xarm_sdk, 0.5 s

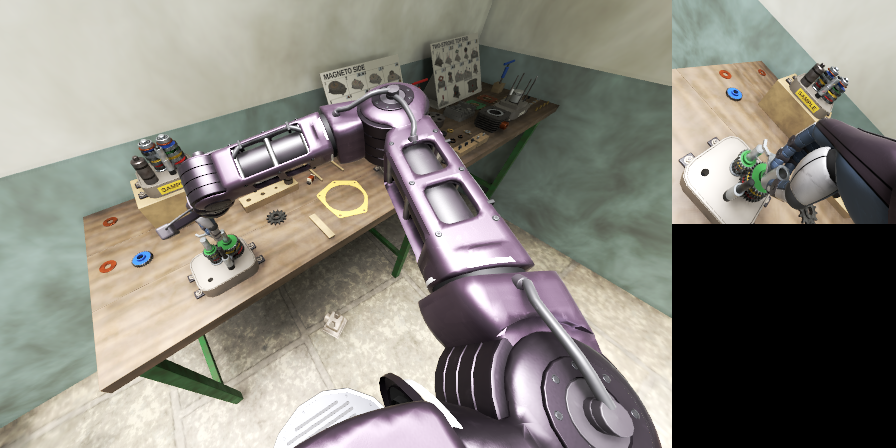R 523 34 175, 1 1 -100, 95 31 1, 9, tips 13 28 104, 20 49 105, 5 50 104, -9 36 47, -18 36 42. Base. Head -29 49. Camera 120 -39 561, 58 -31 -75, -48 -88 0
arm.set_servo_cartesian([522.9, 34.4, 175.4, 179.3, -0.6, 107.9])
arm.set_gripper_position(95)
arm.move_thumb(13.0, 27.9, 104.2)
arm.move_index(20.1, 48.8, 105.4)
arm.move_middle(4.7, 50.2, 104.5)
arm.move_ring(-8.7, 35.9, 46.6)
arm.move_little(-18.5, 35.7, 42.3)
base.move(0.0, 0.0, 0.0)
head.move(-28.5, 48.7)

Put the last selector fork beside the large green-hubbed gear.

arm.set_servo_cartesian([522.5, 42.4, 135.9, 178.3, -1.7, 107.1])
arm.set_gripper_position(0)
arm.move_thumb(14.7, 41.7, 99.3)
arm.move_index(18.2, 41.9, 103.2)
arm.move_middle(4.6, 42.8, 101.1)
arm.move_ring(-9.0, 35.3, 47.1)
arm.move_little(-18.1, 35.7, 42.2)
base.move(0.0, -0.2, 0.0)
